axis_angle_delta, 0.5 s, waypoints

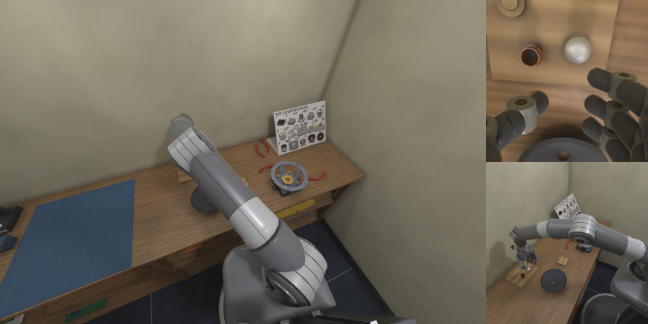R 697 285 121, 0 -1 -100, 21 -98 1, 38, tips 0 -32 176, 30 30 178, 0 29 178, -30 29 178. Base. Camera 16 141 865, 64 -13 -75, -20 -98 0

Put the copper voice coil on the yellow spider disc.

position: 2.0 5.9 -5.2; rotation: 0.99 -0.06 -0.11 0.5; gripper: 3.8; thumb: 0.0 0.0 0.0; index: 0.0 0.0 0.0; middle: 0.0 0.0 0.0; ring: 0.0 0.0 0.0
base: 0.0 0.0 0.0
